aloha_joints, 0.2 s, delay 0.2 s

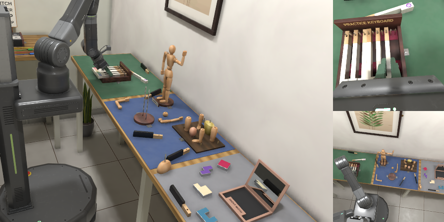R joints -36 53 122 -139 34 -5, 438 234 40, 60 -1 -80, -2 -100 0, 11. Torso joints 521. Base. Camera -211 -1418 799, 48 73 -48, 86 -49 13
[-0.627, 0.923, 2.137, -2.423, 0.587, -0.091, 0.10, 0.521, 0.000, 0.000, 0.000]

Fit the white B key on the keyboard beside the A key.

[-0.629, 0.925, 2.135, -2.418, 0.587, -0.095, 0.23, 0.521, 0.000, 0.000, 0.000]
